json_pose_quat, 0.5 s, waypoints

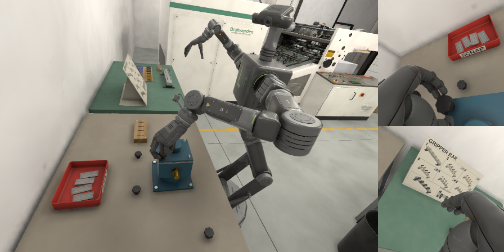R 331 -384 367, 0 0 -100, 100 0 0, 96, tips 15 -12 123, 21 106 124, 4 106 125, -13 107 122, -28 104 102. L 418 438 185, 0 0 -100, -81 -58 0, 36, tips 14 -21 124, 24 -72 125, 7 -72 125, -10 -40 66, -22 -39 59. Base. Camera 373 945 641, -5 -84 -54, -99 -2 13
{"right": {"position": [0.331, -0.384, 0.367], "rotation": [0.001, 0.707, 0.707, 0.000], "gripper": 0.096, "thumb": [0.015, -0.012, 0.123], "index": [0.021, 0.106, 0.124], "middle": [0.004, 0.106, 0.125], "ring": [-0.013, 0.107, 0.122], "little": [-0.028, 0.104, 0.102]}, "left": {"position": [0.418, 0.438, 0.185], "rotation": [0.001, 0.890, -0.456, 0.002], "gripper": 0.036, "thumb": [0.014, -0.021, 0.124], "index": [0.024, -0.072, 0.125], "middle": [0.007, -0.072, 0.125], "ring": [-0.010, -0.040, 0.066], "little": [-0.022, -0.039, 0.059]}, "base": [0.000, 0.000, 0.000]}

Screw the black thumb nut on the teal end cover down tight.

{"right": {"position": [0.332, -0.385, 0.365], "rotation": [0.000, 0.707, 0.707, -0.001]}, "left": {"position": [0.420, 0.438, 0.183], "rotation": [0.002, 0.993, 0.120, 0.001], "gripper": 0.035, "thumb": [0.015, -0.022, 0.124], "index": [0.024, -0.071, 0.125]}}
